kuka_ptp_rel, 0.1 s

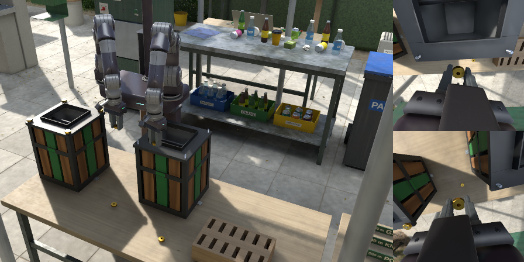R joints -42 12 35 96 0 36 -134, 329 55 415, 0 0 -100, 7 100 0, 29. L joints 18 -2 49 100 1 33 147, 359 281 411, 1 -1 -100, 25 97 -1, 29. Torso joints 776. Base. Camera 1566 1044 1323, -78 -36 -51, -44 90 2

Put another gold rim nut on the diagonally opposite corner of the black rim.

R: PTP_REL {A1 -1.39, A2 1.89, A3 -0.76, A4 -2.19, A5 -0.07, A6 1.09, A7 -2.80}
R: GRIP(0.1)
L: PTP_REL {A1 3.05, A2 -1.51, A3 0.33, A4 1.75, A5 -0.23, A6 -0.70, A7 1.29}
L: GRIP(19.1)
